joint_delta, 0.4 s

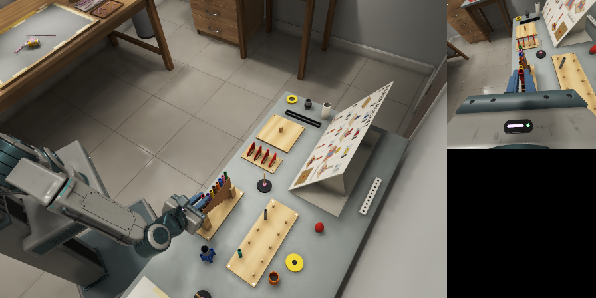R joints 82 35 20 104 56 60 62, 432 -379 972, 76 37 -54, 35 -93 -14, 11. Torso joints 475. Base. Camera 336 -794 1785, 25 52 -81, 82 -56 -11

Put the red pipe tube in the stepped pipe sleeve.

R486483495515492461487496 B500500500
